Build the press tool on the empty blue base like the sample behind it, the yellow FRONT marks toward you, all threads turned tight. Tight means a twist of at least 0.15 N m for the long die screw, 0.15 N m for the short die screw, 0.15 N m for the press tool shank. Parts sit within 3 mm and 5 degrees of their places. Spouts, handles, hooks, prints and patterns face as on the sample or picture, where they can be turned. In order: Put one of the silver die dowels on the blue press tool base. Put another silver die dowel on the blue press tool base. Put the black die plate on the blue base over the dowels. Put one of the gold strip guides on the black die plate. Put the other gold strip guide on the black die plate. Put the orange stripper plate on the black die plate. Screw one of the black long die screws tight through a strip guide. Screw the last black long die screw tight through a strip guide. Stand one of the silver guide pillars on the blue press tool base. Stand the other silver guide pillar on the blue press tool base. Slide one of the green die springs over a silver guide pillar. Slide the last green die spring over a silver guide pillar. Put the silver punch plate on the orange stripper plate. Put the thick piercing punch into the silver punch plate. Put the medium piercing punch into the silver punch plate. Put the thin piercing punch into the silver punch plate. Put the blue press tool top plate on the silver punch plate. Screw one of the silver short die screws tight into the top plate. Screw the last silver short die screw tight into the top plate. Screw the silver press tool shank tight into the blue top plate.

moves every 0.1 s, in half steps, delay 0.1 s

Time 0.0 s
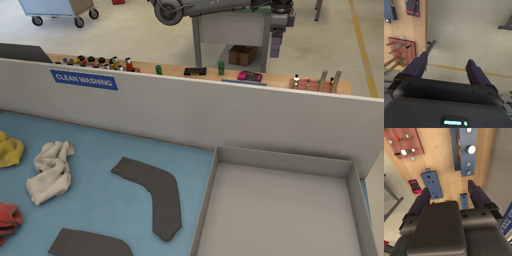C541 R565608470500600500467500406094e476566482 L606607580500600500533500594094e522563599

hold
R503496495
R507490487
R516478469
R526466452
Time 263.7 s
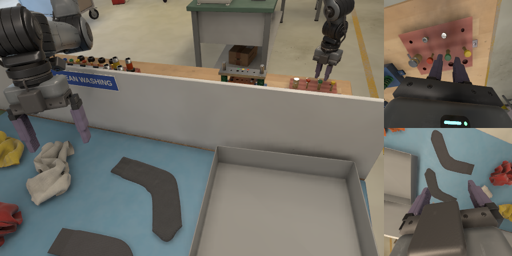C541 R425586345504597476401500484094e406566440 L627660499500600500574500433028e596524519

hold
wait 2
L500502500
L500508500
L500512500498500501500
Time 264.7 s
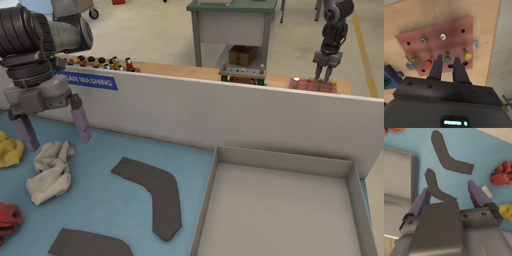C541 R425586345504597476401500484094e406566440 L628662499500600500574500433028e595527518

L500510500
hold
L500502500
L500502500500500500472
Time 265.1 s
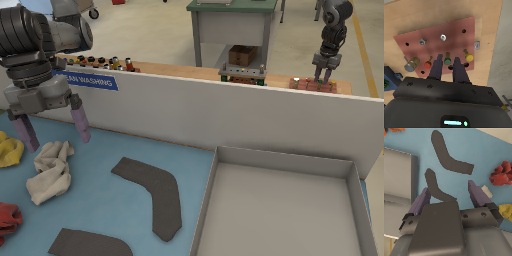C541 R425586345504597476401500484094e406566440 L627664499500600500574500433028e594529518

hold
hold
hold
hold
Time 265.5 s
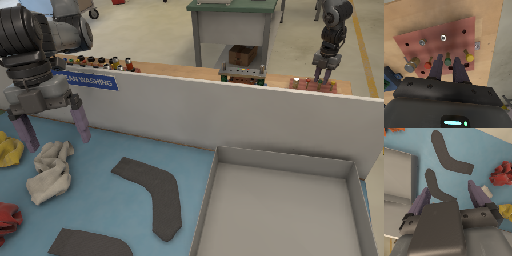C541 R425586345504597476401500484094e406566440 L627665499500600500574500433022e593530518

hold
hold
hold
L500486500
L500470500
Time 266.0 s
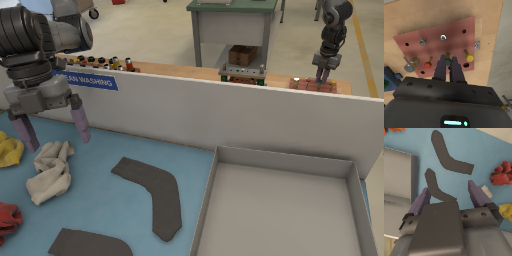C541 R425586345504597476401500484094e406566440 L627664499500600500574500433015e593530518

L501448502
L498430501
L488420502500502500500
L470420504
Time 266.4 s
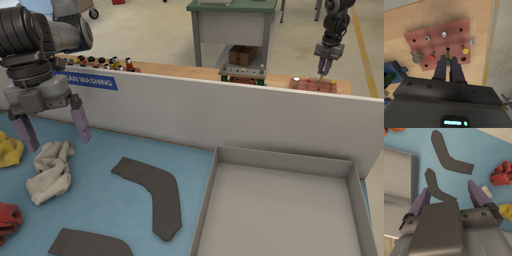C541 R425586345504597476401500484094e406566440 L627652499501600500574499433015e598517519

L448430508501502502500
L429440513
L411452517500504503500
L402464519
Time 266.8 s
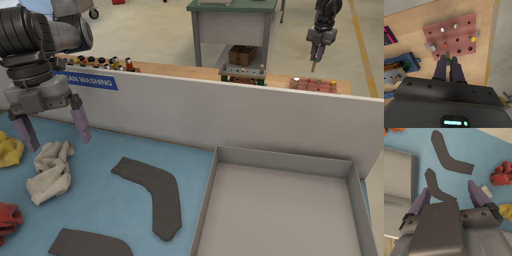C541 R425586345504597476401500484094e406566440 L614637501500600500573500431015e603494509

L398472519500504500500
L398474519500506500500
L397474518
L395476519501504502500
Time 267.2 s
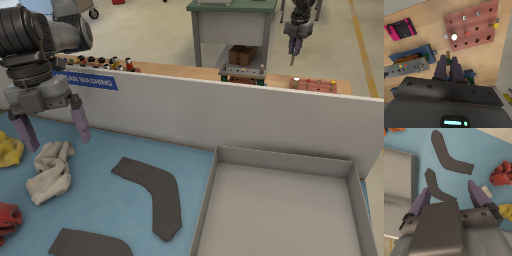C541 R425586345504597476401500484094e406566440 L592630506500600500570500429015e603486503

L395476519501506502500
L397476521
L395474519498504501500
L395476519498504501500
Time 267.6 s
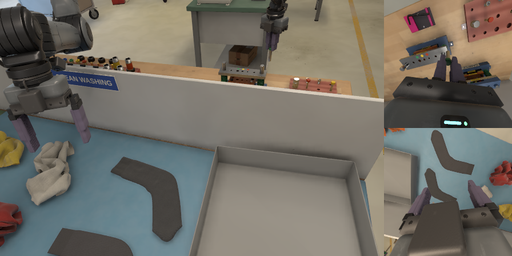C541 R425586345504597476401500484094e406566440 L569625510500600501568501427015e603486503

L397484518500504500500
L400496518500504500500
L414524517500504500500
L432548513500504500500
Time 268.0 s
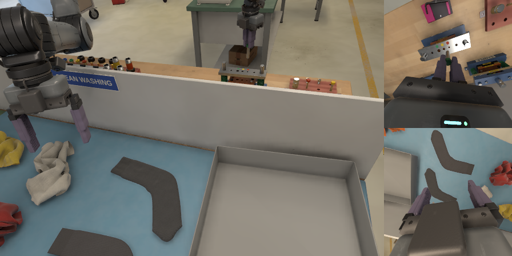C541 R425586345504597476401500484094e406566440 L546623514500600500565501424015e603495511

L457552506
L481546502
L496534501
L498522501
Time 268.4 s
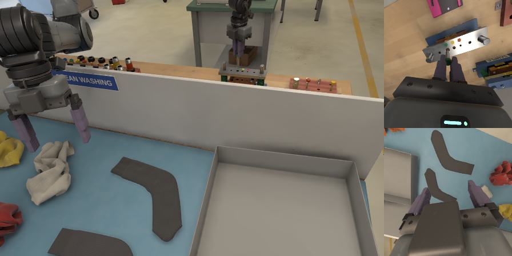C541 R425586345504597476401500484094e406566440 L539633515500600500564500424015e599511524

L500512500
L502506499
hold
hold
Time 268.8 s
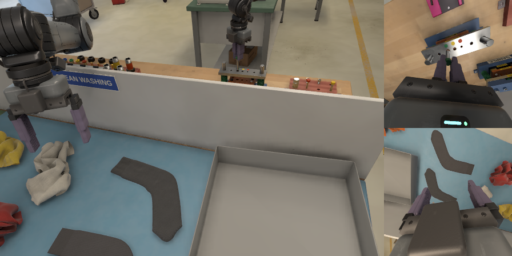C541 R425586345504597476401500484094e406566440 L538636515500600500564500424015e598513526

hold
L500504500
L500510500
L500512500
L500510500
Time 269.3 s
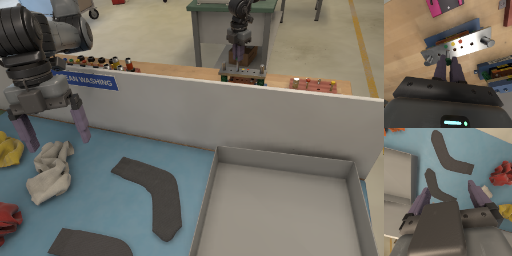C541 R425586345504597476401500484094e406566440 L538637515500600500564500424015e597514526

L500506500
hold
hold
L500510500
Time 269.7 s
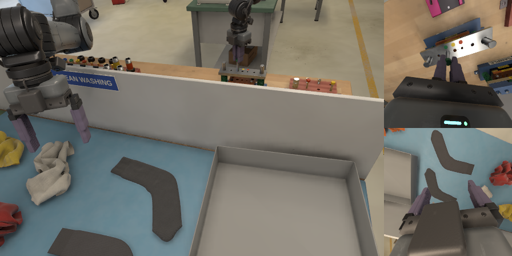C541 R425586345504597476401500484094e406566440 L538639515500600500564500424015e597515527

L500522500
L498534501
L498540501
L500536500
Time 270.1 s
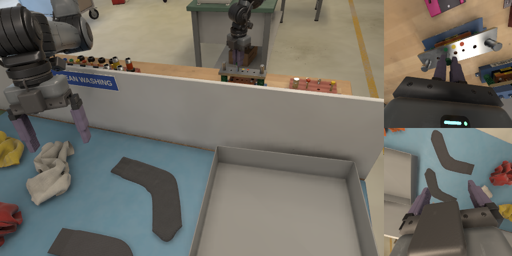C541 R425586345504597476401500484094e406566440 L538644515500600500565500424015e595519528

L500526500
L500518500
L500514500
L500508500
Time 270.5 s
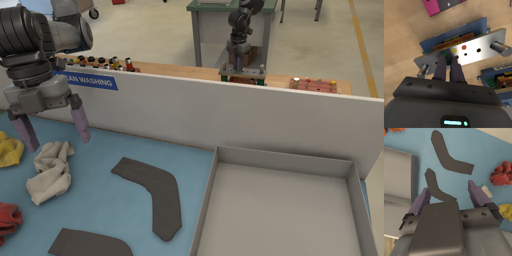C541 R425586345504597476401500484094e406566440 L538650515500600500564500424015e592523531

L500504500
hold
hold
hold
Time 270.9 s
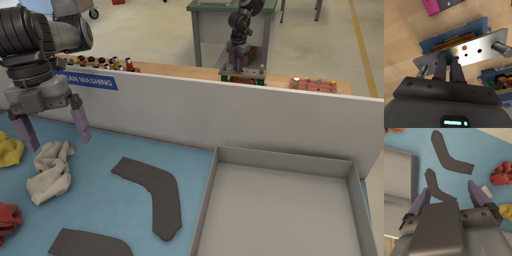C541 R425586345504597476401500484094e406566440 L538651515500600500564500424015e592524531

L501500502500500500510
L501498502500500500509
hold
hold
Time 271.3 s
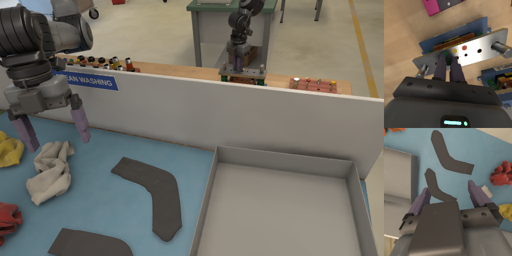C541 R425586345504597476401500484094e406566440 L538651515500600500564500424022e592524531

hold
hold
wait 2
L499488498
L500472500
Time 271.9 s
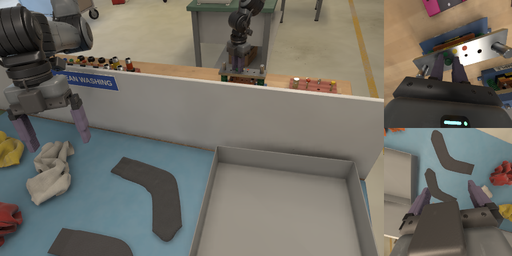C541 R425586345504597476401500484094e406566440 L538650515500600500564500424024e592524531

L507450499500502500500
L518434496
L541436491500506500500
L563450486500510500504
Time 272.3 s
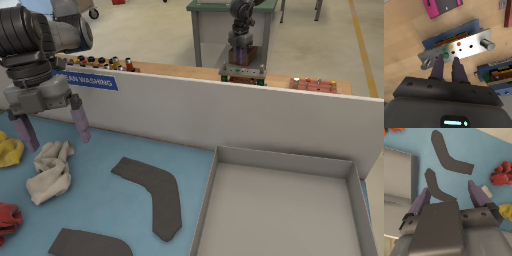C541 R425586345504597476401500484094e406566440 L541639515500600500563500423024e597515527

L582478481500512500500
L593502480500514500500
L598518479500514500500
L599524480500514500500
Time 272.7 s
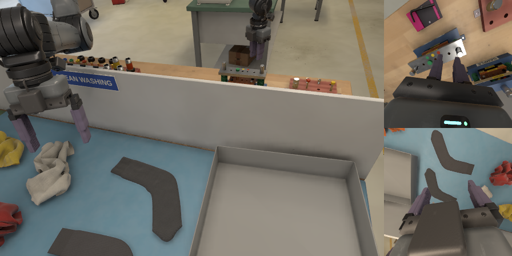C541 R425586345504597476401500484094e406566440 L560635511500600500555500417028e602501516

L598526481500514500500
L598526479500514500500
L598526479500516500500
L598526479500516500500
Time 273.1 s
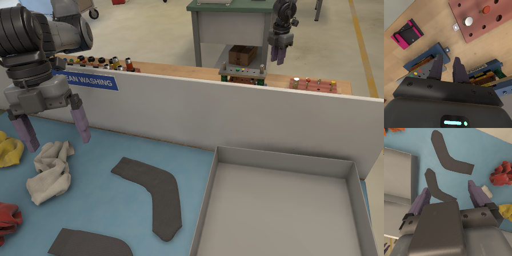C541 R425586345504597476401500484094e406566440 L582641506500600500546500411028e603498513

L598526481500514500500
L596526480499514498500
L598526479499514498500
L596526480500514500500
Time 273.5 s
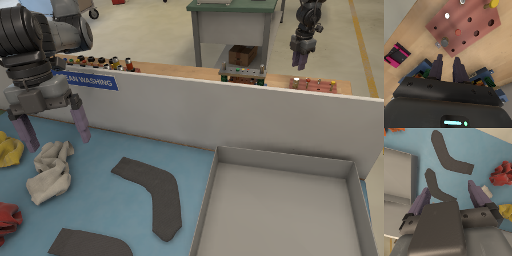C541 R425586345504597476401500484094e406566440 L603647502500600500535500406028e602501514

L598524481502514499500
L596526480502514499500
L592528481500514500500
L583528483499512498500
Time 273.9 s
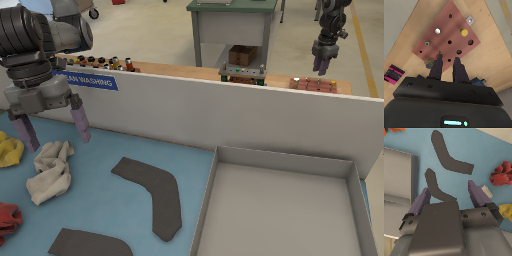C541 R425586345504597476401500484094e406566440 L625653497499600500525500403028e600512517

L567524488500510497500
L547522491502508499500
L529518495
L518514496
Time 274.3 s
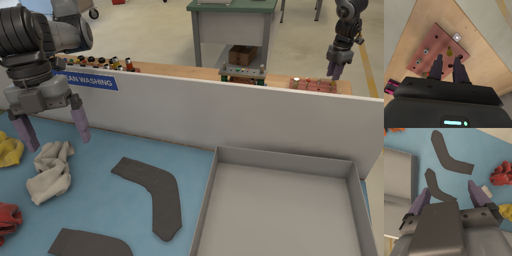C541 R425586345504597476401500484094e406566440 L637658495499600500518500402028e596527514

L510510500
L503506500
L501502502500502500500
hold
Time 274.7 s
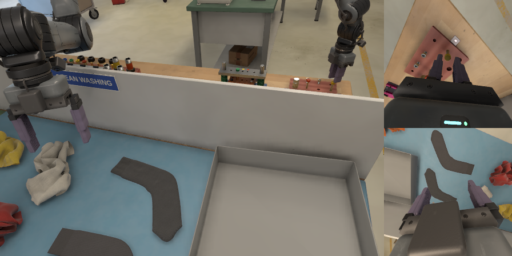C541 R425586345504597476401500484094e406566440 L639660495500600500518500402028e594531511

L500500500
hold
L500502500
L500510500
L500518500
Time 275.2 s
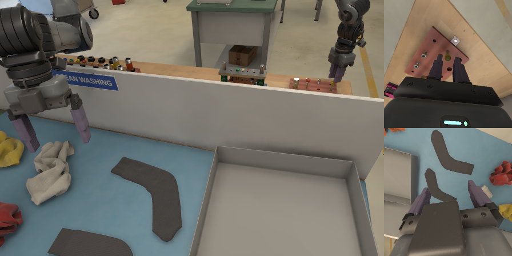C541 R425586345504597476401500484094e406566440 L639660495500600500517500401028e594532511

L499520498
L500516500
L500510500
L500506500
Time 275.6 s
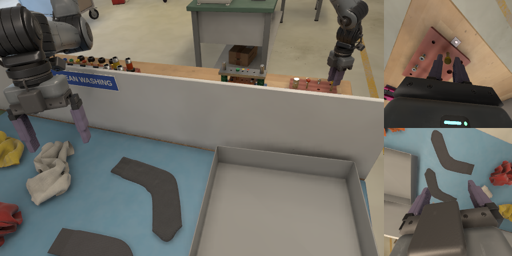C541 R425586345504597476401500484094e406566440 L639664495499600500517500401028e591537508

hold
hold
L500500500499500498472
hold
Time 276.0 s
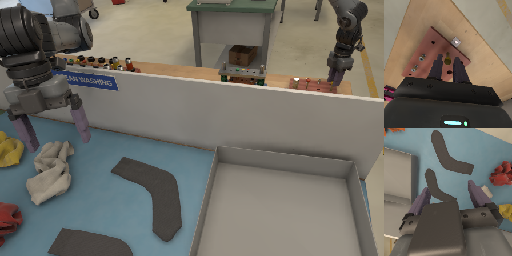C541 R425586345504597476401500484094e406566440 L639665494500600500517500401028e591538507

hold
hold
hold
L501500502
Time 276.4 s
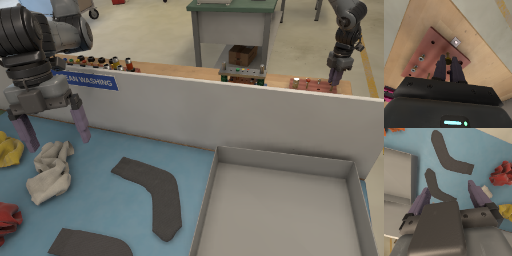C541 R425586345504597476401500484094e406566440 L639665494500600500517500401015e591537508

hold
hold
L500486500
L500470500
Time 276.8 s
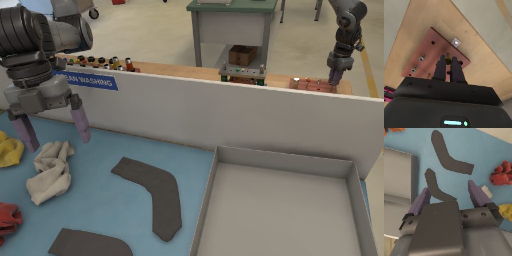C541 R425586345504597476401500484094e406566440 L639664495500600499517500402015e591537508

L501446502
L494432502
L467436506500506500500
L430450512501512502500
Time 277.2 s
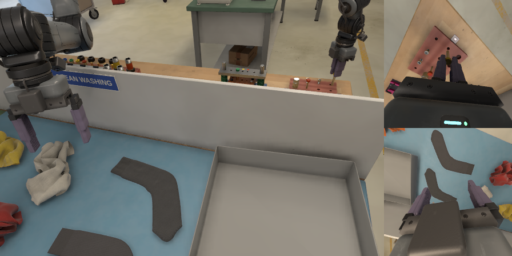C541 R425586345504597476401500484094e406566440 L638652495501600500517500401015e597524514

L407462515500514503500
L401462517497516502500
L397462521497516502500
L395462519500514503500
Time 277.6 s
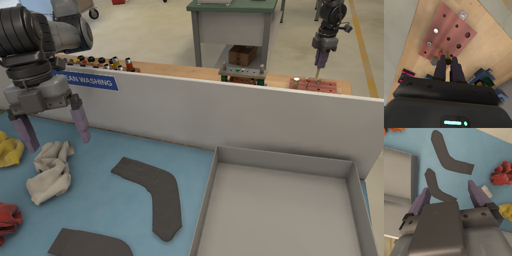C541 R425586345504597476401500484094e406566440 L618643499500600499505499400015e602502514

L395462519500516503500
L397462521500516503500
L398464522500516500500
L398464519500516500500
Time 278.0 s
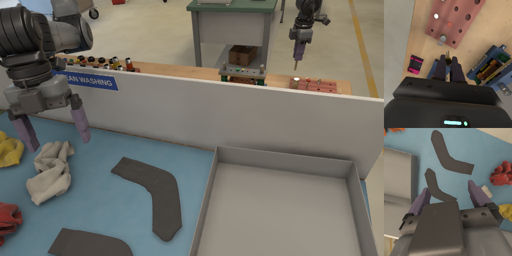C541 R425586345504597476401500484094e406566440 L595634503499600499494499400015e603490507

L398462519500516500500
L398462519500516500500
L398462519500516503500
L398464519500516503500
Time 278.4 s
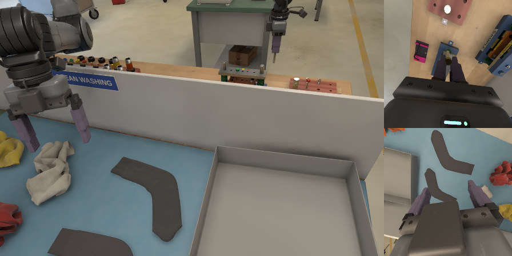C541 R425586345504597476401500484094e406566440 L573626507500600499481499402015e603486505

L399472521500516500500
L401488520500516500500
L414520517500514500500
L432548513500510500500
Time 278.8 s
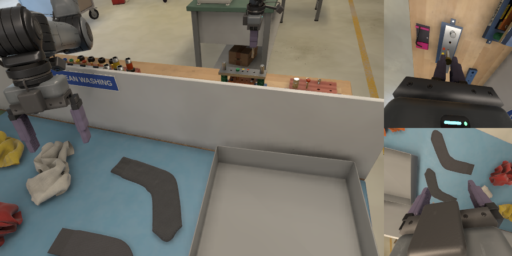C541 R425586345504597476401500484094e406566440 L551622512499600499470499405015e603491508

L459556507
L483550501498502501500
L497538500
L501524502
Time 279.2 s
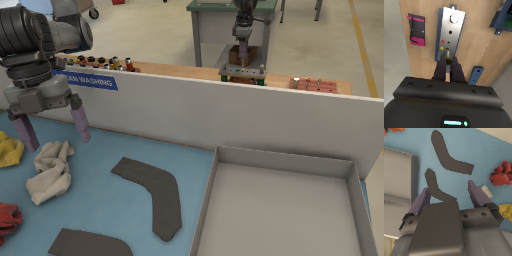C541 R425586345504597476401500484094e406566440 L543633513499600499466498406015e600507520

L503512500
L500506500
hold
hold
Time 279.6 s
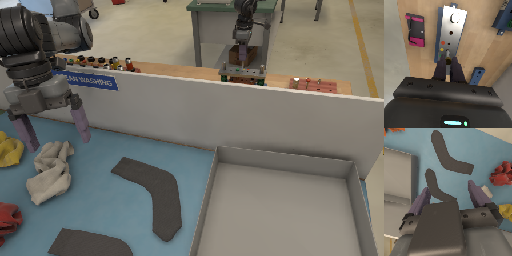C541 R425586345504597476401500484094e406566440 L543636513499600499466498406015e599510522

L502500499
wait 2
L500504500
L500510500
L500512500
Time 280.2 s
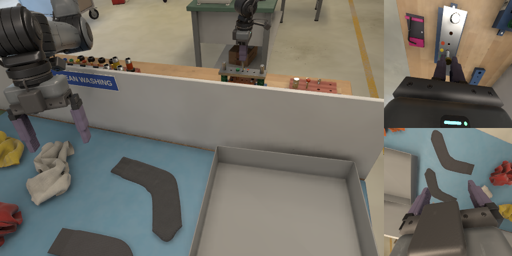C541 R425586345504597476401500484094e406566440 L543637513499600499466498406015e599510522

L500510500
L500506500
L500504500
L500502500
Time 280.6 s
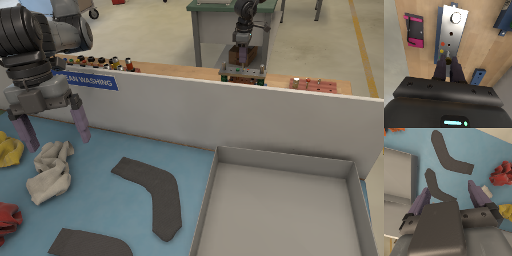C541 R425586345504597476401500484094e406566440 L543638513499600499466498406015e599512523

hold
hold
L500510500
L500522500
L498532501
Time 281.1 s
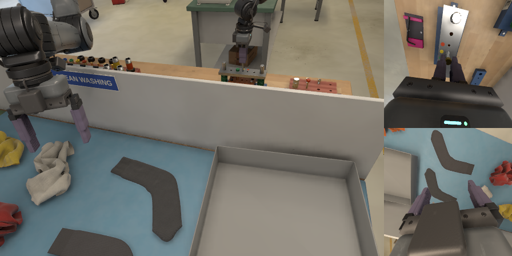C541 R425586345504597476401500484094e406566440 L544640513499600499466498406015e598513524

L498538501
L500536500
L500528500
L500520500
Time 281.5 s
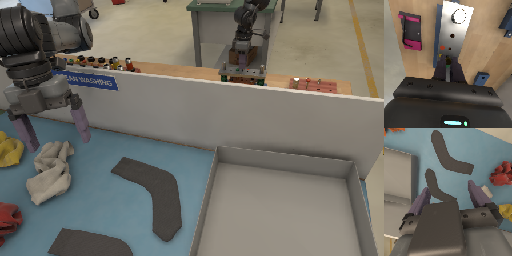C541 R425586345504597476401500484094e406566440 L543647513499600499466498406015e596519527

L500514500
L500508500
L500504500
hold
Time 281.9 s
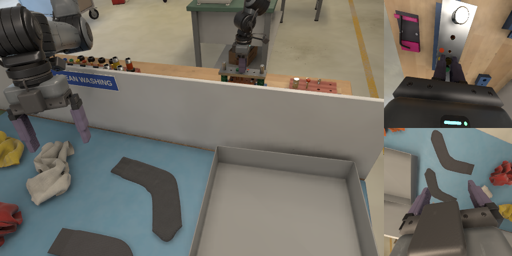C541 R425586345504597476401500484094e406566440 L543651513499600499466498406015e594522528

hold
hold
L500500500500500500510
L500500500500500500509
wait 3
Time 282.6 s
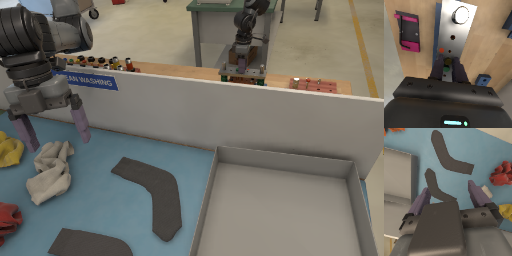C541 R425586345504597476401500484094e406566440 L543651513499600499466498406025e594522528

hold
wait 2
L500486500
L502468499
L513446497
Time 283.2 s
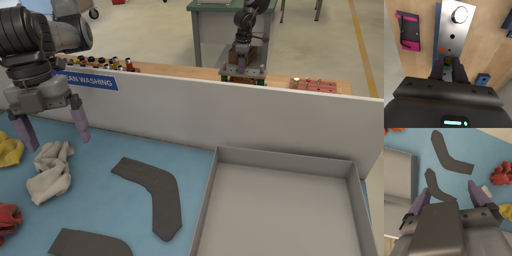C541 R425586345504597476401500484094e406566440 L543648513499600499466498406024e595521528

L526432497500500500504
L555442492
L581464489
L598492486502500499500
